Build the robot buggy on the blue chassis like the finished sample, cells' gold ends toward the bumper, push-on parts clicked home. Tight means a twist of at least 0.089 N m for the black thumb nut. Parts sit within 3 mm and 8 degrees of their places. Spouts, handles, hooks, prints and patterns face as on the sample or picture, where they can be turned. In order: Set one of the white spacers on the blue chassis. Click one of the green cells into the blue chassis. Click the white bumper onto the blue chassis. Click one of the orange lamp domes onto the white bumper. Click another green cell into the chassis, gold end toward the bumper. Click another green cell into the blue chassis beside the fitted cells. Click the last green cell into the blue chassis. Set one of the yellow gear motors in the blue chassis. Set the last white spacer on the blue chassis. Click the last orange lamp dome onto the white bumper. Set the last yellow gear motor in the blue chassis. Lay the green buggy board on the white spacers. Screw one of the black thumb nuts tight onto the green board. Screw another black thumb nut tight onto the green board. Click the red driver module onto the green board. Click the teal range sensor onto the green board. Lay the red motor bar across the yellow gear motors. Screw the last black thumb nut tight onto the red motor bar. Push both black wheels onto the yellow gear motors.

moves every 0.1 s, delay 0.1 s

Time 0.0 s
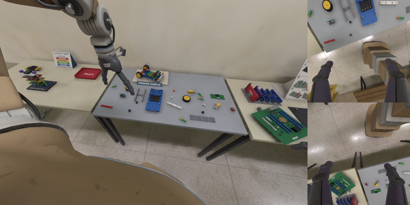C551 R625576265500600500410500544126t500426646i500574647e624491211 L462574334499600500590500456126t500575646i500426647e413491313 E527550

R499499499 L499499499
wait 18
R499501499 L500502499e504496497
R499508499e493501503 L500509498e508494491
R500517498e490505503 L500516498e510498488
R500522498e492511503 L499521499e510504488
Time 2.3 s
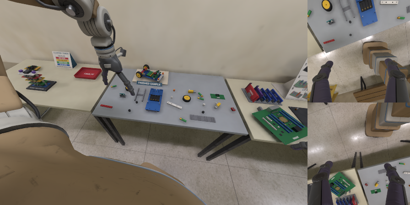C551 R625577265500600500410500544126t500426646i500574647e623490212 L462575334499600500590500456126t500575646i500426647e414488311 E527550

R500523499e494515504 L499523499e510507491
R499520499e495515504 L499521499e509508492
R499516499e494514502 L499516499e508509491
R499508499e494508502 L500507499e506506492
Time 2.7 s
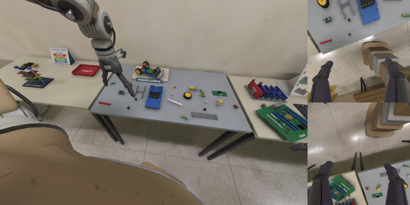C551 R625578264500600500410500544126t500426646i500574647e620486212 L461576334499600500590501456126t500575646i500426647e418481307 E527550

Re496501502 Le503501497
L499499499
hold
hold
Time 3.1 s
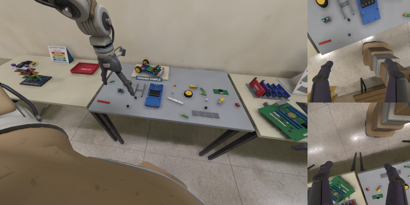C551 R624576264500600500410500544126t500426646i500574647e618484212 L461574334499600500590501456126t500575646i500426647e419478304 E527550

hold
E488502
E461506
E431510
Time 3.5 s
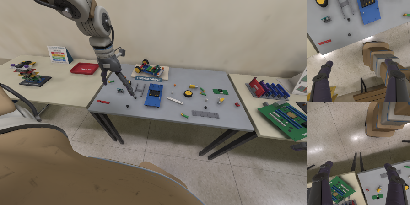C551 R624576265500600500410500543126t500426646i500574647e618484213 L460574333499600500590501457126t500575646i500426647e418479303 E526550

E411513
E411514
E434510
hold
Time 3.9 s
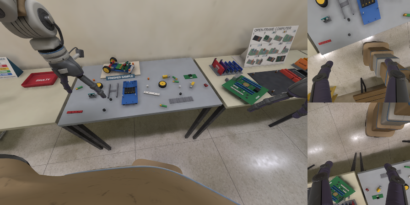C554 R606575304500600500401500512126t500426646i500574647e617483252 L429573315499600500599501489126t500575646i500426647e398478273 E507553

hold
hold
hold
hold
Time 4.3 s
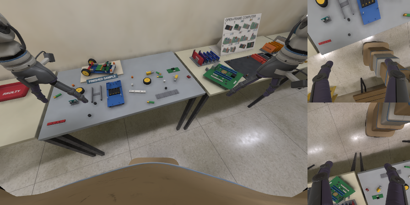C555 R595575317500600500400500499126t500426646i500574647e613483267 L418573305499600499600501502126t500575646i500426647e394477259 E500554

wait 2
L499498499
L497497499501499500500
L492496499502496500500
L486494499503494499500
L480491499503492499500e492499486
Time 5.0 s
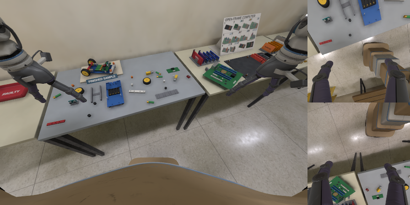C555 R595575317500600500400500499126t500426646i500574647e613483267 L416572305500600501600500504126t500575646i500426647e392477258 E500554

L476490499504490499500e491499482
L473490497505489499500e487502479
L470490495505487498500e484505475
L468491493506485496500e482508473
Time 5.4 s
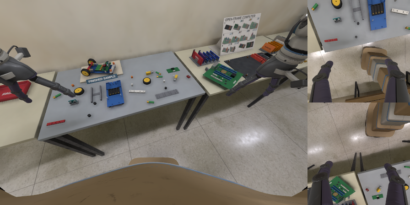C555 R595575317500600500400500499126t500426646i500574647e613483267 L405567305502600508598497521126t500575646i500426647e385478246 E500554

L468494490506484495500e480511471
L469497487505484494500e479515470
L472502486504485492500e480520471
L477507485504485490500
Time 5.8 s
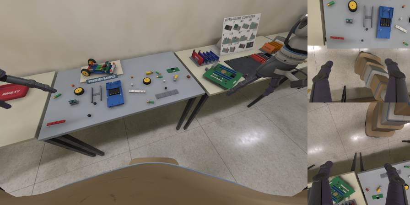C555 R595575317500600500400500499126t500426646i500574647e613483267 L391566301508598518589485543126t500575646i500426647e376486232 E500554

L483512485503486489500
L490517487502488488500e479535480
L498521490501490487500e479540485
L507524494500493487500e481542491
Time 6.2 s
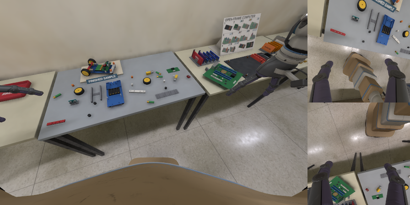C555 R595575317500600500400500499126t500426646i500574647e613483268 L385572295522594526574467559126t500575646i500426647e367502221 E500554

R501499499 L516525497499496486500e484543500
L524525500499500487500e487544508
L530523503498503488500e489542515
L536520505497506490500e491539523
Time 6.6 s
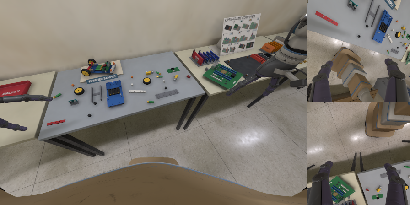C555 R595575317500600500400500499126t500426646i500574647e613483268 L391582295538589527564454562126t500575646i500426647e362516221 E500554

L537516507497508493500e495532530
L538513508497510495500
L536509507497512498500
Re499500502 L532506505498513501500e504510539
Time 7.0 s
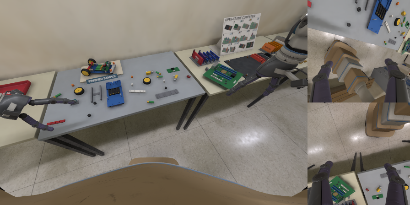C555 R595574317500600500400500499126t500426646i500574647e613483267 L407590298551584517564449557126t500575646i500426647e359530233 E500554

L526502505499513504500e506499536
L521500505499513508500e509493539
L515499505499512510500e511488537
L507497504499511511500e512483532
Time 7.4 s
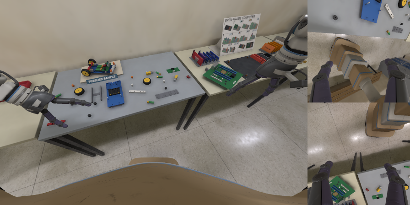C555 R595575317500600500400500499126t500426646i500574647e613483267 L420594301547588503579456543126t500575646i500426647e363530253 E500554

L501494505500509513500e514478529
L495493504501507514500e514476523
L491492504501506514500e513476519
L488490505501505514500e513475516
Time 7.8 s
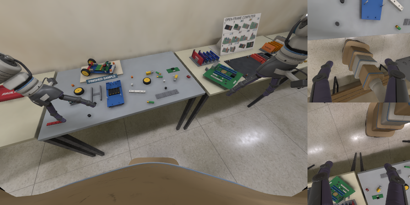C555 R595575317500600500400500499126t500426646i500574647e613483267 L419592303532595498590471533126t500575646i500426647e367522261 E500554

L486489505501504513500e514474513
L486489504502502512500e513477509
L487489503502501511500e510481506
L488489502502501509500e509484505
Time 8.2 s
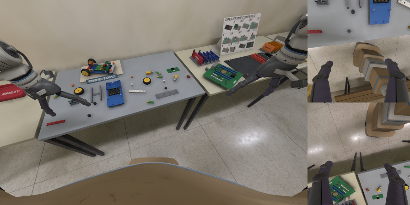C555 R595575317500600500400500499126t500426646i500574647e613483267 L412587305511599499596490527126t500575646i500426647e372510266 E500554

L490491502501501507500e508487504
L492493501501500506500e506490503
L495495500e504494502
L498497499500500501500
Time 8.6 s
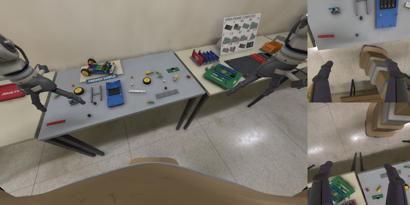C555 R595575317500600500400500499126t500426646i500574647e613483267 L408584306501600500597499526126t500575646i500426647e374506266 E500554

hold
hold
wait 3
L501498498
hold
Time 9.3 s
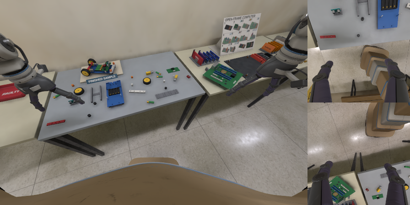C555 R595575317500600500400500499126t500426646i500574647e613483267 L407584306500600500597500526126t500575646i500426647e375505266 E500554

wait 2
R501498499
R504497498501500500500
R509495497
R515494496502501500500
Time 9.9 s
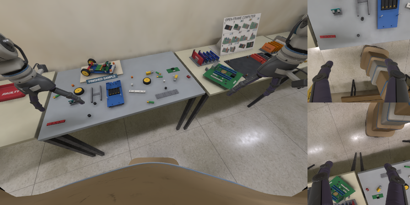C555 R596574317500600500400500499126t500426646i500574647e614483266 L407584306500600500597500526126t500575646i500426647e375505266 E500554

R520492494503501500500
R524491492504501500500e509498482
R526491490504501500500
R528492487504501501500
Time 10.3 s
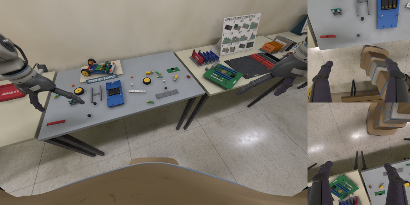C555 R606571315500600505400500500126t500426646i500574647e619482257 L407584306500600500597500526126t500575646i500426647e374505266 E500554

R529493485504500501500
R529496482504499502500e515505472
R527500479504499503500
R524504478505498504500
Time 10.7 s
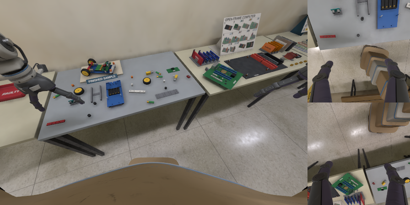C555 R617569309497599511400497500126t500426646i500574647e625484247 L407584306500600500597500526126t500575646i500426647e374505266 E500554

R519508478505496505500
R512513478504493506500
R504518481504491507500
R496522484505490508500e517533481
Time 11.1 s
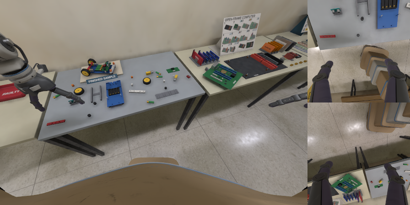C555 R625573301487598518401488493126t500426646i500574647e634494233 L407584307500600500597500526126t500575646i500426647e374505267 E500554

R487524487505489509500e517539486
R480524492504490510500e515540493
R474524496502493511500e513541500
R469522500499496512500e511540508
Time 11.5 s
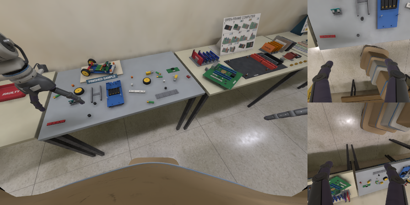C555 R620584296470593521406475476126t500426646i500574647e641509226 L407584307500600500597500526126t500575646i500426647e374505267 E500554

R466519504497499512500e508539516
R464516506495502511500e505536521
R463512507493502509500e503528526
R464508508492501506500 L499499498
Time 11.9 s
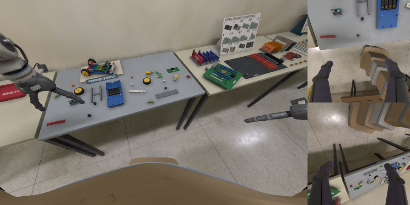C555 R605593297454587517413458476126t500426646i500574647e645526231 L407584307500600500597500526126t500575646i500426647e374505267 E500554

R466505508491500503500
R470502507492499501500e495509536 Le501500501
R474499507493499498500e494499534
R480496507493499494500e492491536
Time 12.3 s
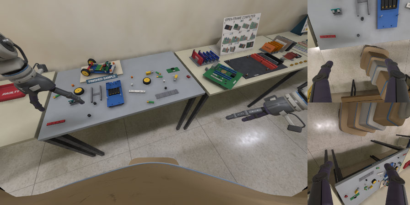C555 R589596301449586505415450482126t500426646i500574647e643533249 L407584306500600500597500526126t500575646i500426647e374505266 E500554

R487495506494499491500e490488534
R493494505495500489500e490484530
R498492505496501488500e488480527
R504490506498502488500e487478522
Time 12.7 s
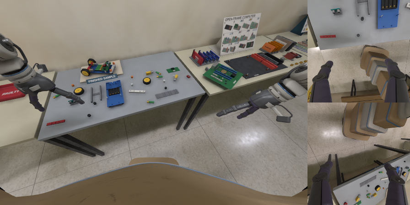C555 R584595303460592497410460485126t500426646i500574647e640528259 L407584306500600500597500526126t500575646i500426647e374505266 E500554

R508490505499502487500e488477518
R510489505500503487500e488474514
R512488505500504487500e488476512
R513487504500504488500e490479509
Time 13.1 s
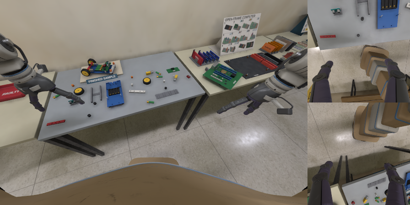C555 R589591306480598497403480490126t500426646i500574647e634515267 L407584306500600500597500526126t500575646i500426647e374505266 E500554

R513487504501504489500e490480507
R513489503501504491500e491481504
R511491501501503493500e493487503
R508491501501503494500e495489502
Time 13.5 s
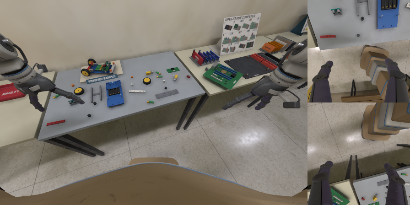C555 R594586308494600498400493496126t500426646i500574647e631509268 L407584306500600500597500526126t500575646i500426647e374505266 E500554

R506494500501502496500e495492502
R503496500501501498500
hold
hold
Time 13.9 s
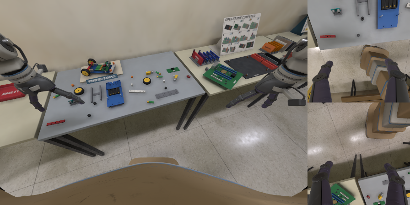C555 R597584309500600500400500499126t500426646i500574647e630506268 L407584306500600500597500526126t500575646i500426647e374505266 E500554

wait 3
R500498498
R500498497
hold
hold
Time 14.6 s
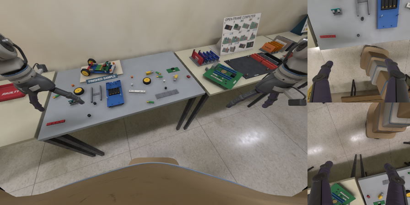C555 R597584308500600500400500499126t500426646i500574647e630506268 L407584306500600500597500526126t500575646i500426647e374505266 E500554

hold
B502502501
B508508503
B516515505
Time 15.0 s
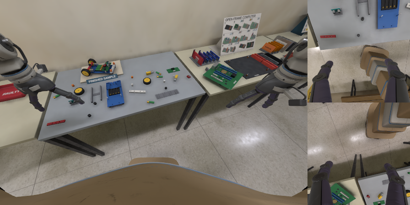C555 R597584309499600500400499499126t500426646i500574647e630506268 L407584306500600500597500526126t500575646i500426647e374505266 E500554

B523522508
B529528510
B534532511
B538536513
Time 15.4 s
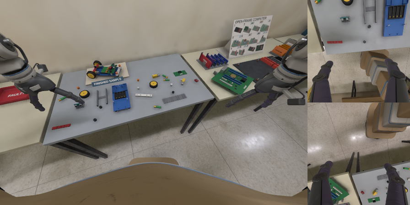C555 R597584309500600500400500499126t500426646i500574647e631506266 L407584307500600500597500526126t500575646i500426647e376505265 E500554

B541539514
B543541515
R498498500 B542540515
B541539514
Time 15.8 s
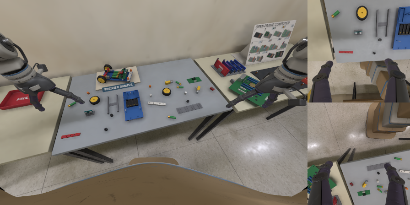C555 R597584309500600500400500499126t500426646i500574647e633506265 L407584306500600500597500526126t500575646i500426647e377505265 E500554

B537536512
B534533512
B528526510
B524522508
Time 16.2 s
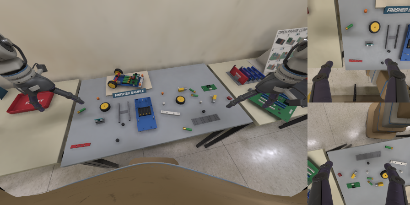C555 R597584308500600500400500499126t500426646i500574647e633506265 L407584306500600500597500526126t500575646i500426647e377505264 E500554

R502500498500500500500 B516515506
B508508503
hold
hold
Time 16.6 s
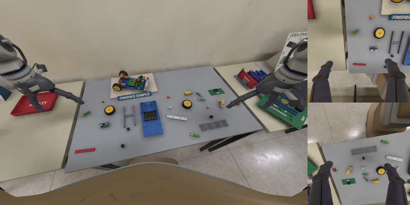C555 R597584308500600500400500499126t500426646i500574647e631506267 L408584306500600500597500526126t500575646i500426647e375505265 E500554

hold
hold
hold
hold
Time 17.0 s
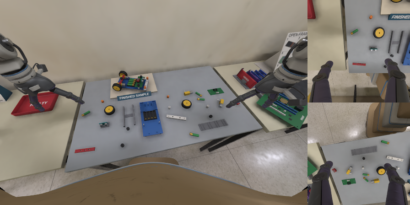C555 R597584309500600500400500499126t500426646i500574647e630506268 L407584306500600500597500526126t500575646i500426647e374505266 E500554

hold
R499506504t500505500i500494500e495498506 Lt500495500i500506500
R497514511500502500500t500512500i500488500e491499513 Lt500488500i500512500
R494523519500506500500t500512500i500489500e487503521 Lt500488500i500512500
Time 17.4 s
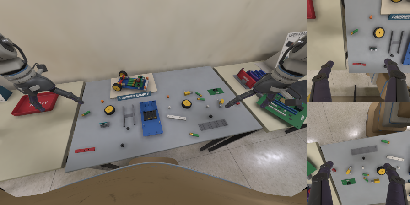C555 R596587311500600500400500500120t500431646i500568647e628505271 L407584306500600500597500526120t500569646i500432647e374505266 E500554

R492532526500509500500t500510499i500490499 Lt500490500i500511500
R491536530501511500500t500507500i500489500 Lt500493500i500511500
R492537530501512500500t500505500i500489500 Lt500495500i500511500
R492538530501513500500t500505500i500488500 Lt500495500i500511500
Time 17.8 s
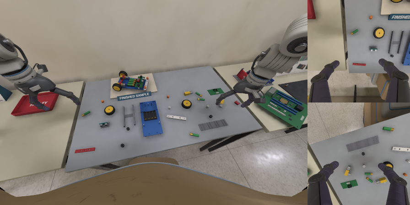C555 R593603324500600499401500516095t500443646i500554647e620512283 L407584306500600500597500526095t500557646i500446647e374505266 E500554

R491538530502512500500t500506500i500489500 Lt500494500i500511500
R491537528502512500500t500507500i500489500 Lt500493500i500511500
R493532524501510500500t500508500i500488500 Lt500492500i500510500
R495525518501507500500t500508500i500488500 Lt500492500i500505500
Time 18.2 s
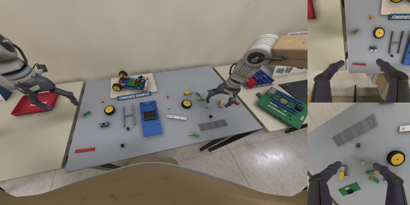C555 R589618335500600499405501531077t500449646i500543647e612520292 L407584306500600500597500526077t500551646i500457647e374505266 E500554

R496520513501505500500t500508500i500488500 Lt500492500i500504500
R497517508t500508500i500488500 Lt500492500
R499514504t500508500i500488500 Lt500502499i500505499
R500508501t500511500i500489500 Lt500489498i500522495
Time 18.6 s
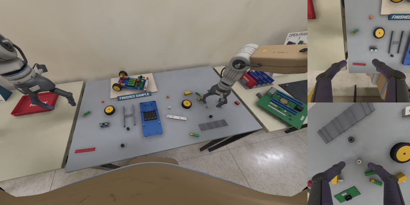C555 R588627340500600499407501537053t500459646i500529647e605528297 L407584306500600500597500526062t500541646i500462647e374505266 E500554

Rt500512500i500494500 Lt500495499i500507499
Rt500512500i500496500 Lt500482497i500517496
R500498499t500512500 Lt500502501i500488502
Rt500507498i500487496
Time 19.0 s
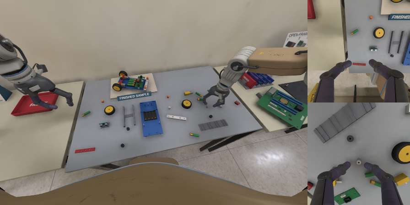C555 R588628341500600500407500537029t500475646i500520647e605529297 L407584306500600500597500526036t500530644i500477644e374505266 E500554

Rt500505500i500499500
Ri500502500
Rt500501501
L499503501
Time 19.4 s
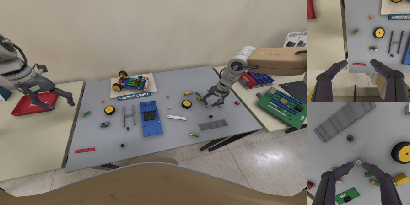C555 R588628341500600500407500536022t500480646i500519646e604529297 L407584306500600500597500526058t500538646i500463646e374505266 E500554

L498509504500499500500e504500505
R500502499 L496518509500496500500e505502508
R501507499501500501500 L493528514501491500500e504509512
R501511498 L490536518501487500500
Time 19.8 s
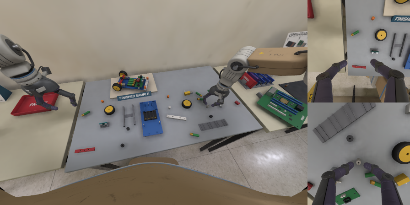C555 R588630341500600500407500536024t500480646i500520646e605530297 L405592310500600499594500533058t500538646i500463646e376507269 E500554

R500511498 L490538519501486500500
R500509499t500505500i500495500 L490541520501485500500
R500504499 L490541520501484500500
Rt500506500 L490539518501485500500e507529517
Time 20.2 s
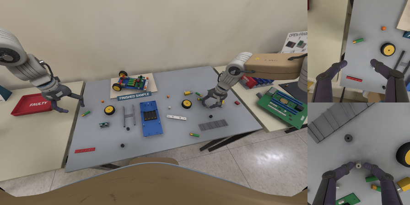C555 R588634341499600500407499536019t500482646i500518646e604533297 L401608318500600499586500551058t500538646i500463646e377514275 E500554

Rt500506500i500495500 L492532514502488500500e505528512
Rt500505500i500495500 L494527511502490500500
Ri500498500 L496521509501494500500
R501499499t500506497i500491496 L497518506501497500500
